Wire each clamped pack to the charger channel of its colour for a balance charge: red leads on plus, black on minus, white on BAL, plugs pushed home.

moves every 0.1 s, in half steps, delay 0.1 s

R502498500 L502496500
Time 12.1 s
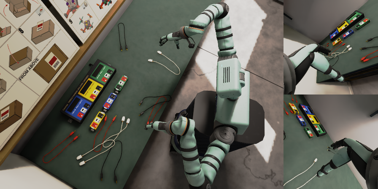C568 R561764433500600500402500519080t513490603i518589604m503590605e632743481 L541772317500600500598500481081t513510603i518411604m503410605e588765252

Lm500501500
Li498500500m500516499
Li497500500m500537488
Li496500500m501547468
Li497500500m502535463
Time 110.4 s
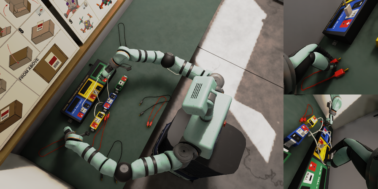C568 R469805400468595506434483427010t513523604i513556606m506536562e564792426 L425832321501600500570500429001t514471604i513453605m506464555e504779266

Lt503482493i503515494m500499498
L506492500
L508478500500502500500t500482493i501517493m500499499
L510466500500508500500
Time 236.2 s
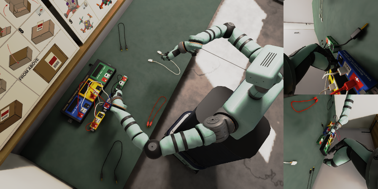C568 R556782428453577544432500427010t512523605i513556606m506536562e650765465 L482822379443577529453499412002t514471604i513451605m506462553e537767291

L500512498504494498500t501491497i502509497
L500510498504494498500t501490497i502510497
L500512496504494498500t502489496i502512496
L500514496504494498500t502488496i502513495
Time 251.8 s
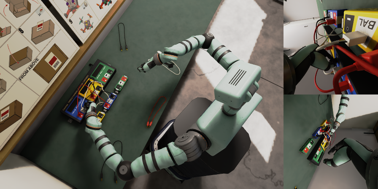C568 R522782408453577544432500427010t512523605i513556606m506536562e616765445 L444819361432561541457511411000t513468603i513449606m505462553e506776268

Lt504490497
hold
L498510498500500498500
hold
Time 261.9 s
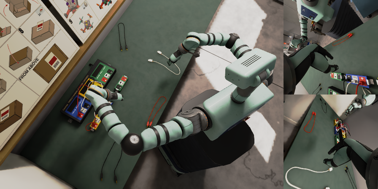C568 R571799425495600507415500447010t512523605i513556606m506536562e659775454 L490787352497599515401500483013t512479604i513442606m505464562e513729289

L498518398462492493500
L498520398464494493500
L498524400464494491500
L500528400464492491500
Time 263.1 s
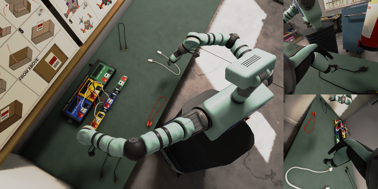C568 R571799425495600507415500447010t512523605i513556606m506536562e659775454 L489808288519583448406501467013t512479604i513442606m505464562e513732286

L503550440486498496500
L503542458492500500500
L505532470
L504516484
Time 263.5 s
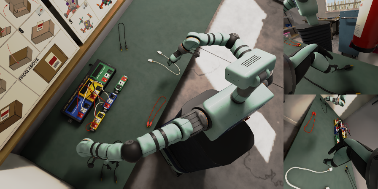C568 R571799425496600507415500447010t512523605i513556606m506536562e659775454 L489821274523576439407500464013t512479604i513442606m505464562e511744285

hold
L504498500500500500500
hold
L504498498
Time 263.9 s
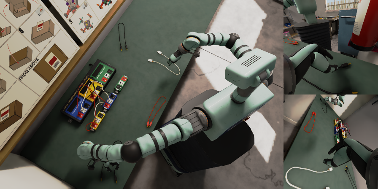C568 R571799425496600507415500447010t512523605i513556606m506536562e659775454 L489823272523576439406500465013t512479604i513442606m505464562e511745285

L506506484500502500500
L509516472498506500500
L511522466498508500500
L513522466498508500500
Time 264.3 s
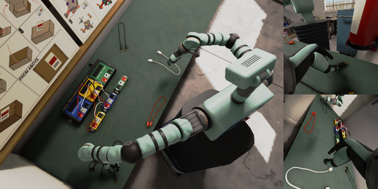C568 R571799425496600507415500447010t512523605i513556606m506536562e659775454 L490826267521575438405500468013t512479604i513442606m505464562e511747284

L511520474500506500500
L508518482500504500500
L506514488
L504510492
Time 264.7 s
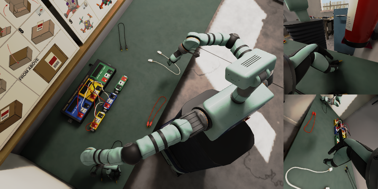C568 R571799425496600507415500447010t512523605i513556606m506536562e659775454 L491831263519575437404500471013t512479604i513442606m505464562e511750284

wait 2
L504498500
hold
Lt500497500i500504500
Lt499495500i500506500
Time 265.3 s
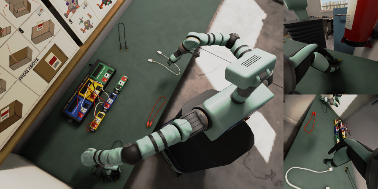C568 R571799425496600507415500447010t512523605i513556606m506536562e659775454 L491832263519575437404500471014t513479605i513442606m505464562e511750283

Li500506500
Lt499495500i500507500
Lt499495500i500506500
Lt500495500i501507500
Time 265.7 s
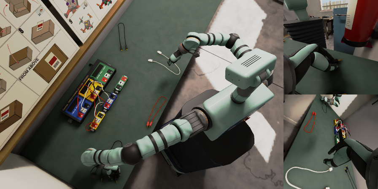C568 R571799425496600507415500447010t512523605i513556606m506536562e659775454 L491832263519575437404500471005t513474605i513449606m505464562e511750283

Lt500495500i501506500
Lt500493498i502508497
L502498498t500487495i502514494m500500498
Lt501481492i503518491m500500497
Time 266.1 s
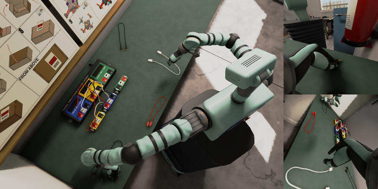C568 R571799425496600507415500447010t512523605i513556606m506536562e659775454 L491832263519575437404500471002t514473605i514453606m505464562e511751284

hold
Lt501487496i502512495m500500497
Lt500493498i501508497
Lt500492498m500500497
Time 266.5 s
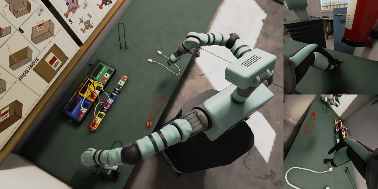C568 R571799425496600507415500447010t512523605i513556606m506536562e659775454 L491832262519575437404500471001t514472604i513453606m506464558e511751284

hold
L502494500m500500497
L502476500
L502456502
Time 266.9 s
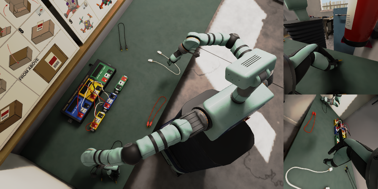C568 R571799425496600507415500447010t512523605i513556606m506536562e659775454 L491832262519575437404500471002t513472605i514452606m506464556e511750284

L504438508508496502500m500499498
L502428514518490506500
L501434522526486509500t501490496i501510496
L501444532530484511500t502488496i502512496
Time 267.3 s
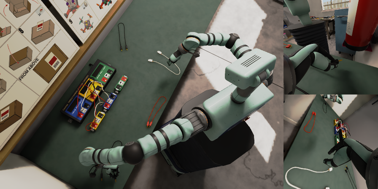C568 R571799425496600507415500447010t512523605i513556606m506536562e659775454 L491818265519581445406500467002t513472605i514452606m506463553e514734283

L499458540530484513500t501486495i502514494
L497468544532482513500t502485495i503515494
L497474548532482513500t502483494i503517493
L497478552530484515500t502482494
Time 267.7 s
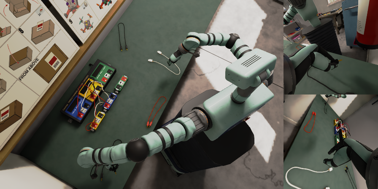C568 R571799425496600507415500447010t512523605i513556606m506536562e659775454 L490811274517592464410500456002t513472604i514453606m506462553e516726284

L499482556530484517500i501518492
L497486558530482519500
L495488560528482519500e516480492
L495490562528484519500t505483494e514484490
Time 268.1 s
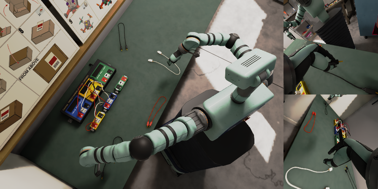C568 R571799425496600507415500447010t512523605i513556606m506536562e659775454 L488808287508599487416500445001t511471604i515453606m506463553e519719285

L494492564528484519500
L490494566528484521500
L490496568527484523500
L488496568525484523500
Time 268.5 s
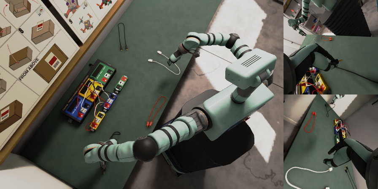C568 R571799425496600507415500447010t512523605i513556606m506536562e659775454 L485807304491599510425500434001t514472604i514453606m506463553e523714283

L486498568523484525500
L484500570523484525500
L482502570523484525500
L480504570523484527500
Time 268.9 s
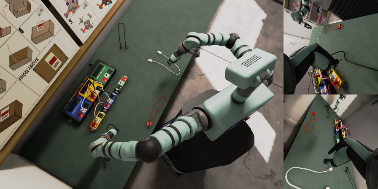C568 R571799425496600507415500447010t512523605i513556606m506536562e659775454 L481807318474594523433499426001t514472604i514453606m506463553e525713282

L478506569521484527500
L476508569521484529500
L472510567521484531500
L471514561519484528500
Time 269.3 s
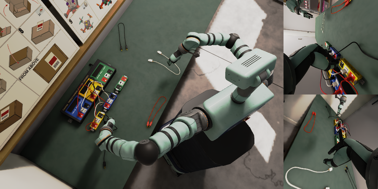C568 R571799425496600507415500447010t512523605i513556606m506536562e659775454 L474809336450579534444500417001t514472604i514453606m506463553e523718280

L473518553515486526500
L475520541511488522500
L481524530508494514500
L488526518
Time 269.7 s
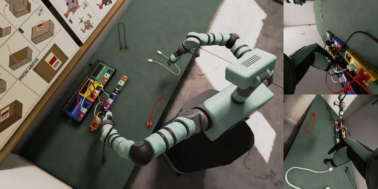C568 R571799425496600507415500447010t512523605i513556606m506536562e659775454 L467813347434566536453500412001t514472604i514453606m506463553e517726282

L496516508t503485495i502515494
L500504502t503490497i501509497
Lt502492497i501508497
L504498500
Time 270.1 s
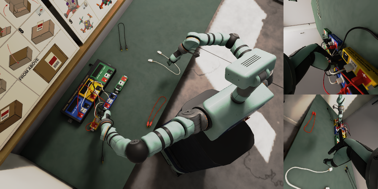C568 R571799425496600507415500447010t512523605i513556606m506536562e659775454 L465817349433565536453500412002t515472605i513452606m506463553e516729283

Lt500492498
hold
hold
hold
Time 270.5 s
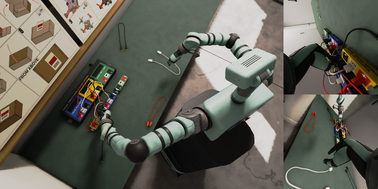C568 R571799425496600507415500447010t512523605i513556606m506536562e659775454 L465817349433565536453500412002t516472605i513452606m506463553e516729283

hold
L502494500
hold
Lt499492497
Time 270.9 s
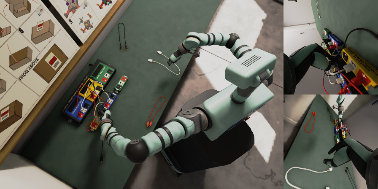C568 R571799425496600507415500447010t512523605i513556606m506536562e659775454 L465817349433565536453500412002t516472605i513452606m506463553e516729283

hold
hold
hold
hold
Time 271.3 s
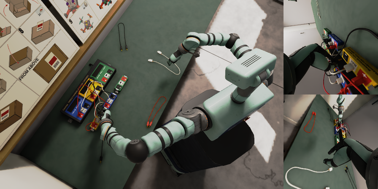C568 R571799425496600507415500447010t512523605i513556606m506536562e659775454 L465817349433565536453500412002t515472604i513452606m506463553e516729283

hold
hold
hold
hold
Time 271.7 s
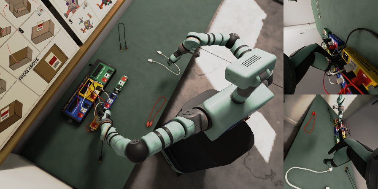C568 R571799425496600507415500447010t512523605i513556606m506536562e659775454 L465817349433565536453500412002t515472604i513452606m506463553e516729283

L506500500494498512500
L508504500487498522500
L508504498492500516500
hold
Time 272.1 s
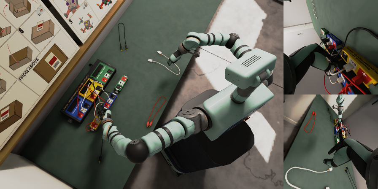C568 R571799425496600507415500447010t512523605i513556606m506536562e659775454 L465817349427560533454492412002t515472604i513452606m506463553e516728283

hold
hold
Lt498492498
hold
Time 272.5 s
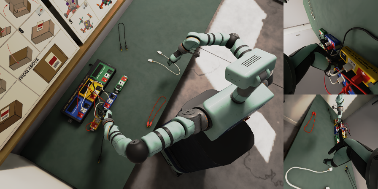C568 R571799425496600507415500447010t512523605i513556606m506536562e659775454 L466818349426559532454490412002t515472604i513452606m506463553e516729283

hold
hold
Lt501491497
hold
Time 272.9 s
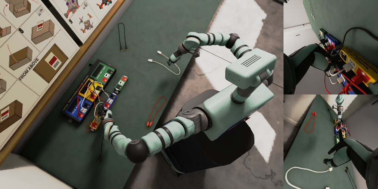C568 R571799425496600507415500447010t512523605i513556606m506536562e659775454 L466818349426559532454490412002t512472604i513452606m506463553e516729283

hold
L504500500504500500500
L504502498508500500500
L502504498
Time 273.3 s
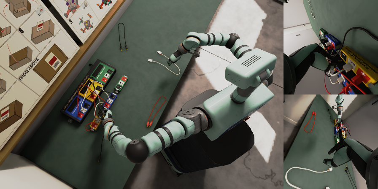C568 R571799425496600507415500447010t512523605i513556606m506536562e659775454 L466818349426559534454492412002t513472604i513452606m506463553e515729283

L502504500
L502504500t502492498
L502504498
L504504498
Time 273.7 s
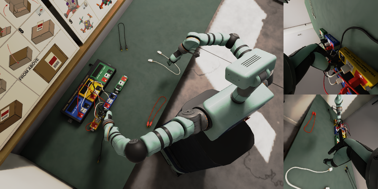C568 R571799425496600507415500447010t512523605i513556606m506536562e659775454 L466820349426558534454493412002t513472604i513452606m506463553e514731284

L504504500
Lt502490497i501510496
Lt503488497i502512496
Lt504486496i503513495
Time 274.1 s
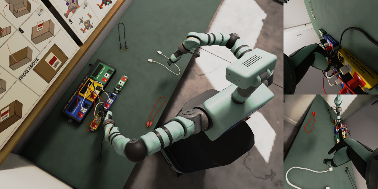C568 R571799425495600507415500447010t512523605i513556606m506536562e659775454 L466821349426558534454493412002t512472604i513453605m506463553e514731284

Lt504485495i503515494
Lt505484494i503518492
Li502519492
L500498498t504485495i502517493
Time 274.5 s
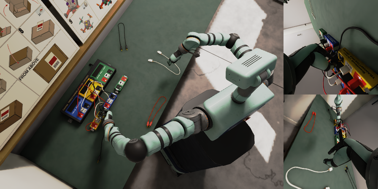C568 R571799425495600507415500447010t512523605i513556606m506536562e659775454 L466821349426558534454493412001t512471604i513452606m506463553e514731284

L502482498t505487495i503515494
L504470498t504488496i502513495
L504474500t503491497i501511496
Lt501495499i500507498
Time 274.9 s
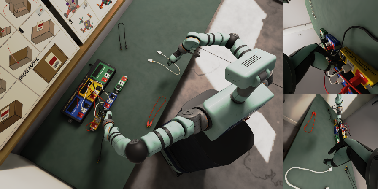C568 R571799425496600507415500447010t512523605i513556606m506536562e659775454 L466817348426558534454493412001t515471604i514452606m506463553e516728283

Lt500496499i501505498m500500501
Lt499496499m500500502
Lm500500503
hold
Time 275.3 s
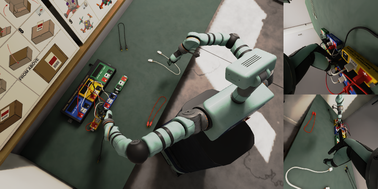C568 R571799425496600507415500447010t512523605i513556606m506536562e659775454 L466817349426558534454493412003t515472605i513452605m506463554e516728283

hold
L502502500498500500500m500500501
L500510500496498498500
L500508500
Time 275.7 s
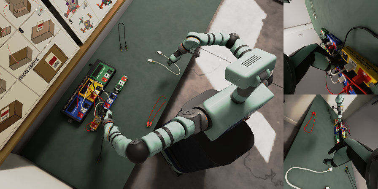C568 R571799425495600507415500447010t512523605i513556606m506536562e659775454 L466818349426559534454493412003t515472605i513452605m506463556e515729283

L502502500
hold
hold
hold
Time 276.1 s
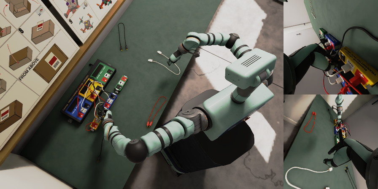C568 R571799425495600507415500447010t512523605i513556606m506536562e659775454 L466819349427559533454492411003t515472605i513452605m506463556e515729284

hold
L504498500
L504500500
L504502500
L502502500
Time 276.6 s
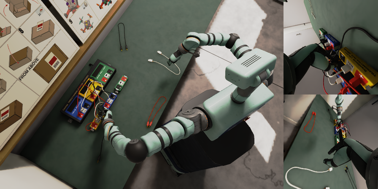C568 R571799425496600507415500447010t512523605i513556606m506536562e659775454 L466820349427559533454492411003t515472605i513452605m506463556e515730284

L502504500
L504504500t499495499
L504504500
hold
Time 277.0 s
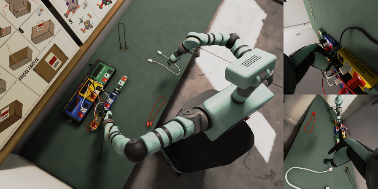C568 R571799425495600507415500447010t512523605i513556606m506536562e659775454 L466821349426559533454492411003t513473605i513452605m506463556e514731284

hold
L502498498t501493498i501507498
Lt501492498i501508498m500500499
Lt501490497i502510497m500500498
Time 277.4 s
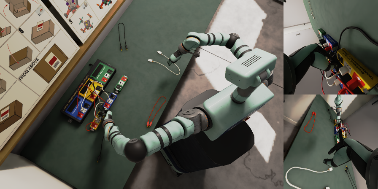C568 R571799425495600507415500447010t512523605i513556606m506536562e659775454 L466821349426559533454492411002t513472605i513452606m506463556e514731284

L500498498502500496500t501486495i502514495
L500498496504498494500t502485495i503516494m500500498
L500502496504498494500
L498508496504498496500m500500498
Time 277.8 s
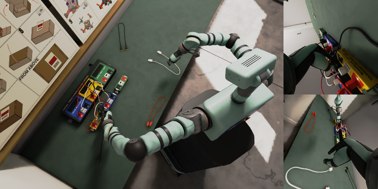C568 R571799425495600507415500447010t512523605i513556606m506536562e659775454 L466822349428561534455496411001t514471604i515452606m506463554e514731285

L498510496504496498500t501486495
L500510496504494498500
L498512494504494498500
L498514494506496498500
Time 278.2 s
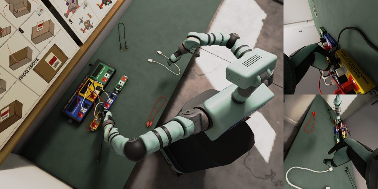C568 R571799425495600507415500447010t512523605i513556606m506536562e659775454 L466824348428561534458501409001t513471604i516452606m506463553e513733285

L498514494506496498500
L496514494504494496500
L496514494t505487496
hold
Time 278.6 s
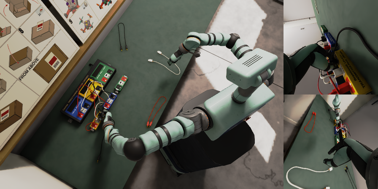C568 R572799425495600507415500447010t512523605i513556606m506536562e659775454 L465824348428561534461505408000t511470604i516451606m506463553e512735286

Lt503487496i501517493
hold
L498510494t502491497i500514495
L500504496t501497499i499505498
L502498498500500502500t501501500i499500500
L502498500t501502500i500499500
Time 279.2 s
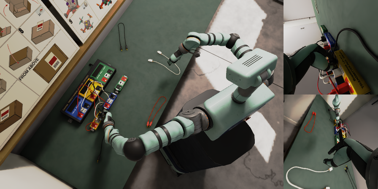C568 R571799425495600507415500447010t512523605i513556606m506536562e659775454 L466824348428561534461505408001t510470604i515450606m506463553e512734286

L502496498t501502500i500499500
L510490496t501502500i501498499
L518482492t501503500i501497499
L524474491t500501500
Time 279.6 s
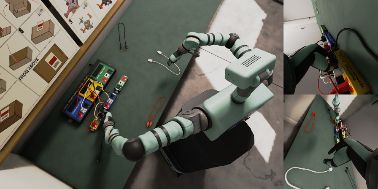C568 R571799425496600507415500447010t512523605i513556606m506536562e659775454 L467824348428560534461505408005t511473604i516448606m506463553e513733285

L526468489t501501500i499497500m500501504
L528460487i498499500m500500505
L528456487t501501501m500500505
L518470492i498501500m500500505
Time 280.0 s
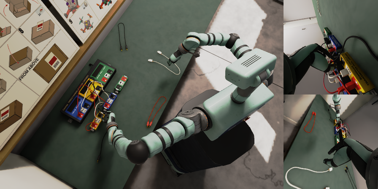C568 R571799425496600507415500447010t512523605i513556606m506536562e659775454 L472817345428560534461505408007t512474604i515445606m506463556e519725281

L508488498m500500505
hold
hold
hold
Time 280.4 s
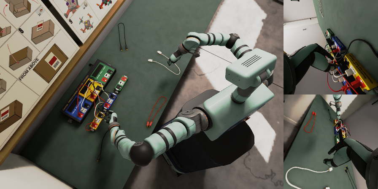C568 R571799425496600507415500447010t512523605i513556606m506536562e659775454 L473814344428560534461505408008t512475605i513446606m506463562e519724280

hold
L502478490498506494500t501504500i500497500
L500462482494514488500
L497456476492520484500
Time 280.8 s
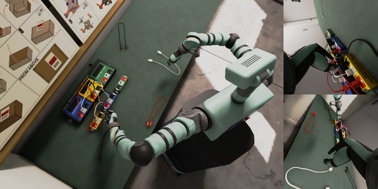C568 R571799425496600507415500447010t512523605i513556606m506536562e659775454 L473812343431563536458505409010t512476605i513445606m506463562e522721279

L495458470490524482500
L497464470486526480500
L499468470484526480500
L499474470484526482500
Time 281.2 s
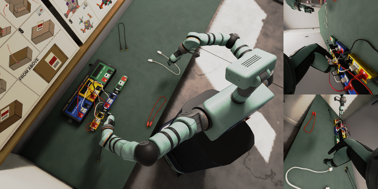C568 R571799425496600507415500447010t512523605i513556606m506536562e659775454 L473804337448575541443505418013t513479605i513443606m506463562e524715281

L497476472482526482500
L497480472482526482500
L499484472482526484500
L499486472480526486500
